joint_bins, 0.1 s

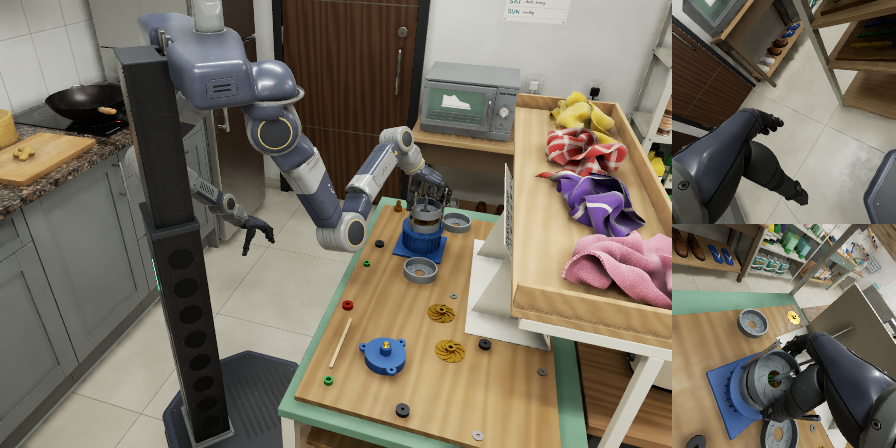R joints 15 32 -41 89 -3 -85 37, 559 -133 962, -2 -3 -100, 98 -20 -1, 85, tips 15 -3 124, 24 97 125, 6 97 125, -10 43 56, -22 42 51. L joints 2 -40 12 80 36 -5 -27, 191 289 669, 0 0 -100, -96 -29 0, 96, tips 15 12 123, 21 -106 124, 4 -106 125, -13 -107 122, -28 -104 102. Torso joints 685. Base. Camera -243 -1087 1655, 40 75 -53, 89 -46 2

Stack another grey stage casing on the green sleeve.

128 127 128 126 127 131 129 187 129 126 128 128 128 128 128 128 128 128 128 128 128 128 128 128 128 128 128 128 128 128 255 128 128 128 128 128 128 128 128 128 128 128 128 128 128 128 128 128 128 128
